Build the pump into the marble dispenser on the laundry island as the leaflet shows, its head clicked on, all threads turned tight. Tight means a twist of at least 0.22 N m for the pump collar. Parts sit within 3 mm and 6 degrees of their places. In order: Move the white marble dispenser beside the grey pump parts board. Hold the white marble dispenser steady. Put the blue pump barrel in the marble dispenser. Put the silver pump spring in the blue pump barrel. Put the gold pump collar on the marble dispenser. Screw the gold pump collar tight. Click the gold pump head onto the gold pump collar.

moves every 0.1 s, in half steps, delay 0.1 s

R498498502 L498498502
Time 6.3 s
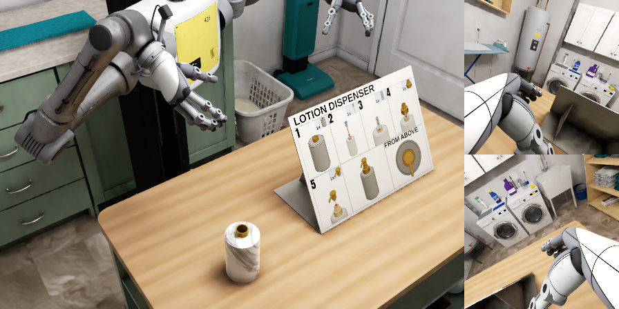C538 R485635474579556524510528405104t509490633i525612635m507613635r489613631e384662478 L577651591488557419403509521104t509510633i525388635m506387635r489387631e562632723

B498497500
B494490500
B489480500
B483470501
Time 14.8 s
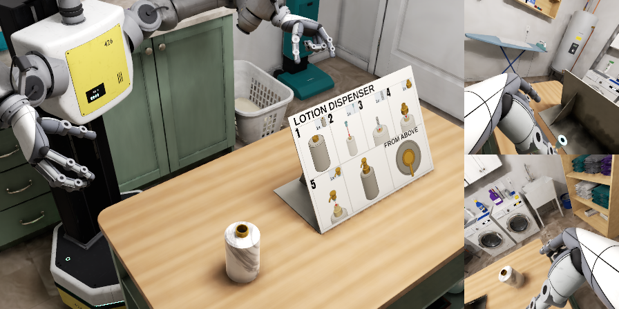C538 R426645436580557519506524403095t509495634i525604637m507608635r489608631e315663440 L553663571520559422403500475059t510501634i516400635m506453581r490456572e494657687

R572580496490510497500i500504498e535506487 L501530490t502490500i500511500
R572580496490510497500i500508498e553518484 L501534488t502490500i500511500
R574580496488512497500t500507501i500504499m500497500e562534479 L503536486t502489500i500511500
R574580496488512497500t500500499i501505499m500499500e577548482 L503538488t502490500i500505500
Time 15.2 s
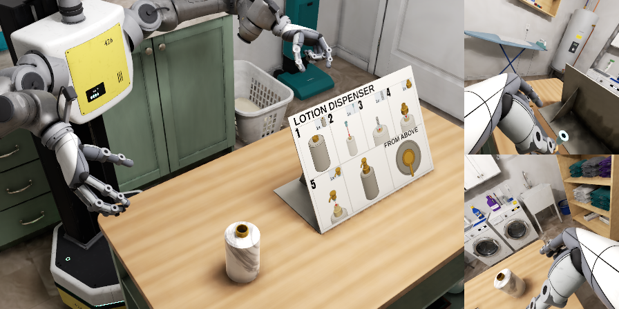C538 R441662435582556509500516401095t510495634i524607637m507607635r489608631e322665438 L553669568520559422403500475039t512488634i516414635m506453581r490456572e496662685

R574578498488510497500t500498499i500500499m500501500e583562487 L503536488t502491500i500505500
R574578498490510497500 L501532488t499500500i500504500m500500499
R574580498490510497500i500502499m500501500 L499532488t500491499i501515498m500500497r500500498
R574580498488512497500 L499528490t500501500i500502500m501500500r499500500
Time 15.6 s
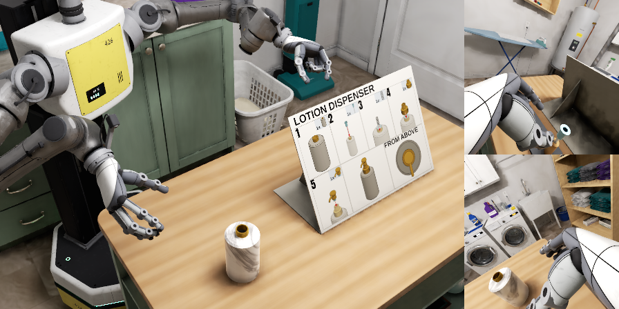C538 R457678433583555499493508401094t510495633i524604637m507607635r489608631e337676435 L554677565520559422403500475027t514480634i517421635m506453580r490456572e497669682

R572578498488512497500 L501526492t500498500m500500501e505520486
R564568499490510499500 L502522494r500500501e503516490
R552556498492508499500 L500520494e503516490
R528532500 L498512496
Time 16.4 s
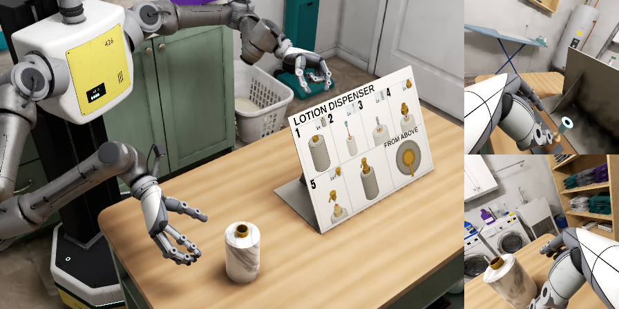C538 R474696432584553487485500401095t510495633i524605637m507607635r489608631e356693438 L555684563520559422403500475024t514477634i517422635m507453580r489456571e497674680

hold
hold
L498498500
R496496500
R494496500 L498498498
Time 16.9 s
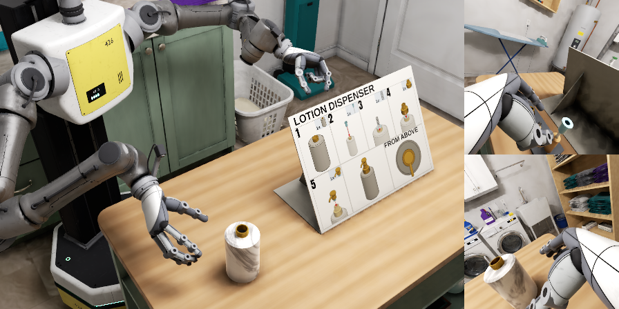C538 R474696432584553487485500401095t510495633i524605637m507607635r489608631e356693438 L555684562521559422403500474024t514477634i517422635m507453580r489456571e498675679

hold
hold
hold
R528508496
R555520491e552488498
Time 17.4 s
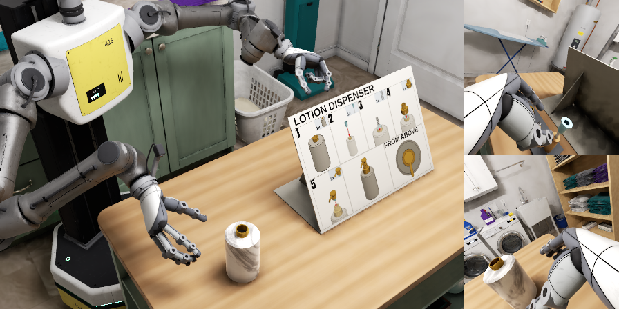C538 R474696432584553487485500401095t510495633i524605637m507607635r489608631e356692438 L555684562521559422403500474024t514477634i517422635m507453580r489456571e498675679

R573526490e563458489
R571524490e561442485 L500498502
R561520491e559450491
R550516492e552462496
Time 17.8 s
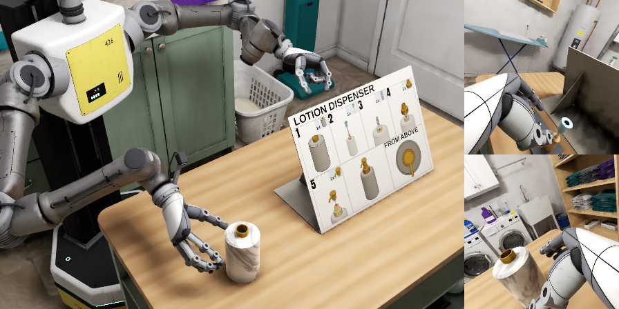C538 R488701430584553487485500401095t510495633i524605637m507607635r489608631e367686437 L555684562521559422403500474024t514477634i517422635m507453580r489456571e498675679

R538512493e542476501
R528508496e532482501
R514502499e520492502
R502500500e510496501
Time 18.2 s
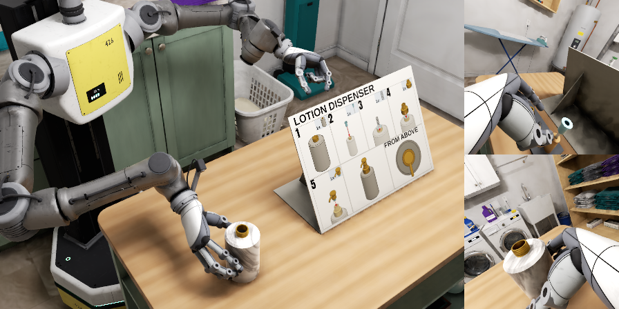C538 R497705428584553487485500401095t510495633i524605637m507607635r489608631e375680436 L555684562521559422403500474024t514477634i517422635m507453580r489456571e498674679

hold
hold
Rt500503500i501506498m500498500r500498500
Rt501507500i501503498m500495500r500495500 L498498500
Rt501509500i500499498m500492500r500492500
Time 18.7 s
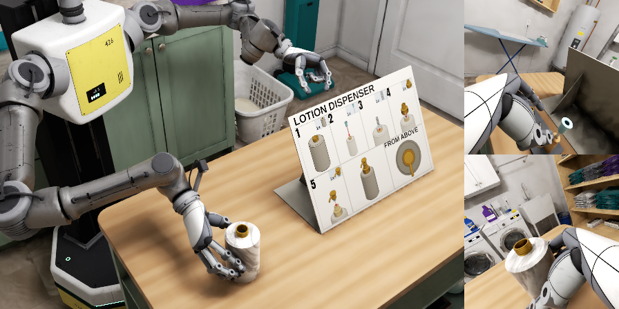C538 R497705428584553487485500401094t510496633i524605637m507607635r489607631e376679436 L555684562521559422403500474024t514477634i517422635m507453580r489456571e498674679

Rt502510500i500496498m500490500r500490500
Rt502510500i500495498m500489500r500490500
Rt501506500i500494499m500489500r500489500
Rt500500501i500492500m500501500r500495500
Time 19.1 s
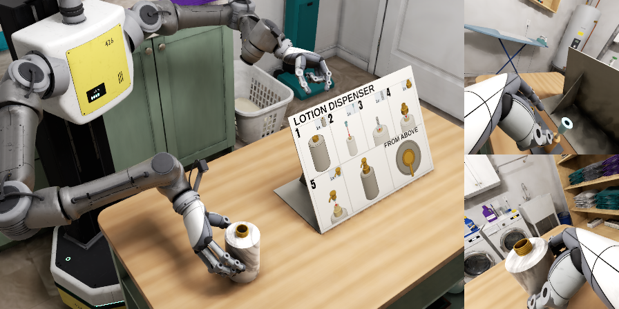C538 R497705428584553487485500401075t512507633i525601635m506596635r489596631e376679436 L555684562521559422403500474024t514477634i517422635m507453580r489456571e498675679

Ri500491501m500501500r499500500
Rt500501500i500494500r500501500
Rt500506500i500497500m500498500r500499500
Rt501520499i499490500m500494500r500497500
Rt502532496i499483499m500490499r500496500
R498494502t502534495i499480499m500490499r500495500
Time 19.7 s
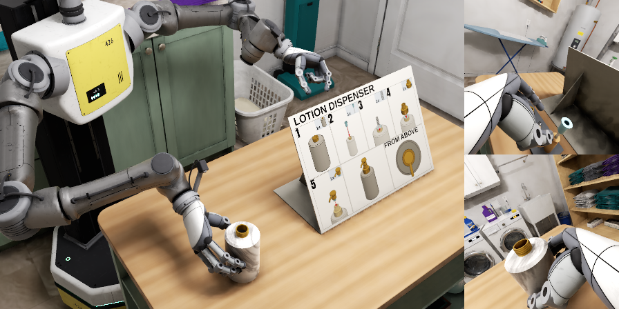C538 R497705428584553487485500401070t512508634i525594635m506595636r488592631e376679436 L555684562521559422403500474024t514477634i517422635m507453580r489456571e498675679

R498476502t502534494i499479498m500488498
R497458510t502534494r500495500
R485450541500492498500t502534494
R472458575500484498500t502534494r501495499
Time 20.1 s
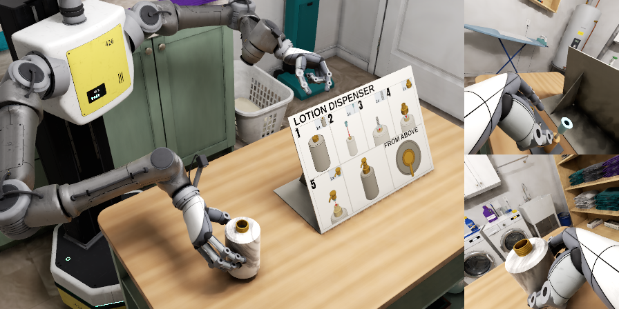C538 R497701430584553487485500401068t512509634i525593635m506595635r488591632e376678436 L555684562521559422403500474024t514477634i517422635m507453580r489456571e498675679

R464472595500480498500t502534494
R462484603500478500500t502535494
R463494607500476500500t502535494r500495500
R465492607500474500500t502535494
